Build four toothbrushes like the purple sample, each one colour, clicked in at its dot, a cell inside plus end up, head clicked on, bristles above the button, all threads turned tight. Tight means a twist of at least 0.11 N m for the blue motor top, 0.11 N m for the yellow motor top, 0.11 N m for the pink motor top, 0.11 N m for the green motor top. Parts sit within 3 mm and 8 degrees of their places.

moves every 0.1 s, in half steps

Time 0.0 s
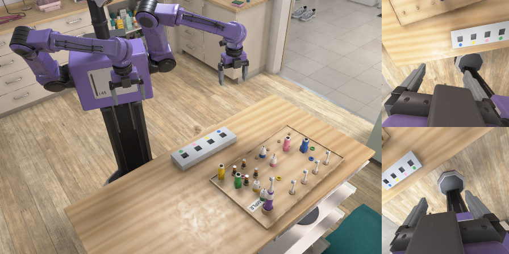C541 R433679500500600500403500474094e350618511 L537686537500600500403500474094e456613551

hold
R500494500 L500494500
R500482500e500482500 L500480500e500482500
R500462500e500464500 L500462500e500464500
R499444502e499446502 L500442500e499446502
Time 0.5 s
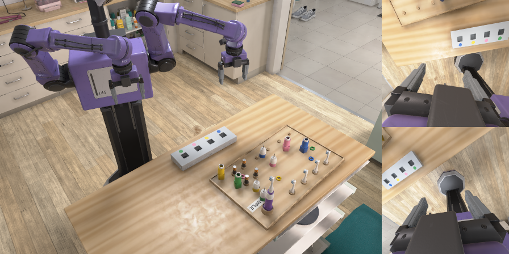C541 R433677500500600500403500474094e350616511 L537684537500600500403500474094e456612551

R499432502e499440502 L499432502e499440502
R499432502e499438502 L499432502e498438503
R500438500e500440500 L499440502e500440500
R500454500e501444498 L500456500e502444497
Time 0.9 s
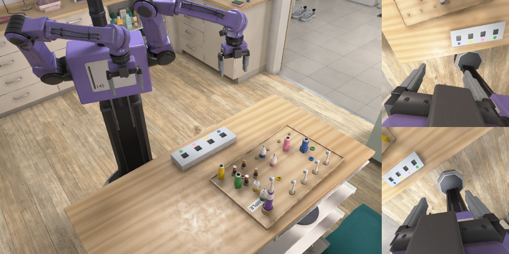C541 R433667500500600500403500474094e350607511 L537674537500600500403500474094e456603552

hold
hold
L500496500
hold
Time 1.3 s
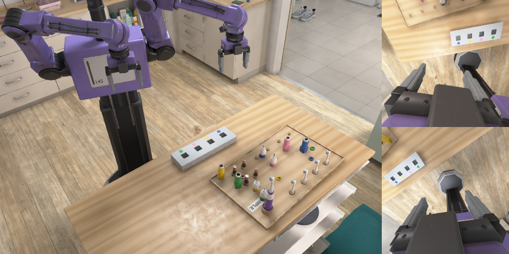C541 R433664500500600500403500474094e350603511 L537671537500600500403500474094e456598551

hold
B500500502
B501500508
B502500518
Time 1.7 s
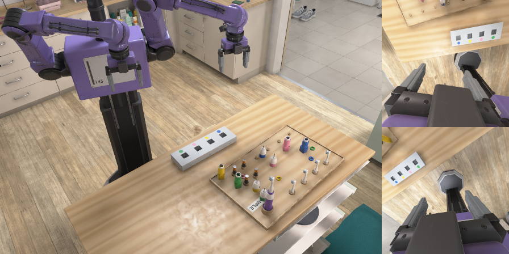C541 R433663500500600500403500474094e351603511 L537671538500600500403500474094e456598551

B504500530
R503500499 B505500542
L503502502 B507500552
B508500561
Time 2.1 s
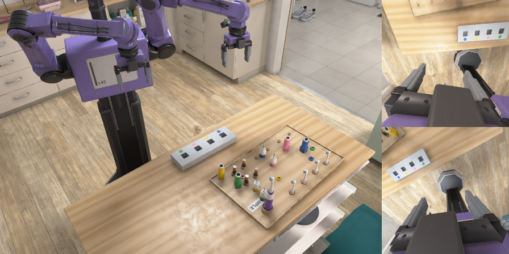C541 R443663502500600500407500464094e359603504 L542671551500600500407500464094e460598556

R502500501 L501500503 B509501569
R502500501 L501500503 B510501576
B510501581
B511501584
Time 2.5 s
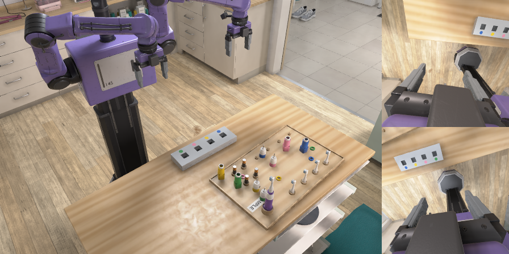C541 R459663510500600500416500446094e377603495 L546671577500600500416500446094e465598566

B511501586
B512501587
B511501586
B511501584
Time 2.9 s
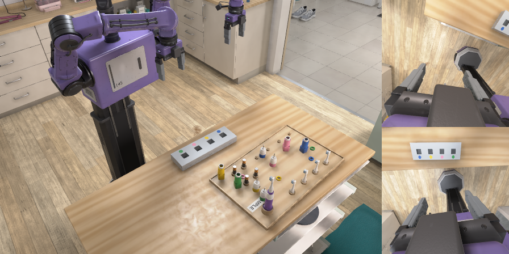C541 R477663522500600500431500427094e400603488 L545671609500600500431500427094e469598578

B510501579
B509501573
B508501566
B508501558
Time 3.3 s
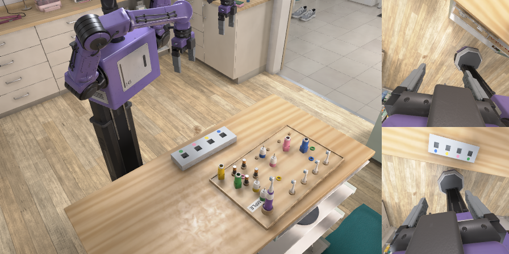C541 R488663537500600500448500415094e421603487 L537671636500600500448500415094e469598589

B507500549
L499498497 B505500538
B503500527
L498498496 B502500516
